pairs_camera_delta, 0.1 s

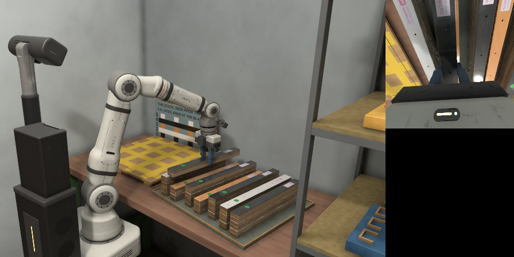R 60 135 1477, -3 96 29, 66 24 -72, 34. Base. Camera 694, 2 -95 -30

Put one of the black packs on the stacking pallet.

position x=-33 y=-23 z=+30 rotation rx=+0.1 ry=-0.8 rz=-0.2 grip=-34 | base forward=+0 left=+0 turn_left=+0.0
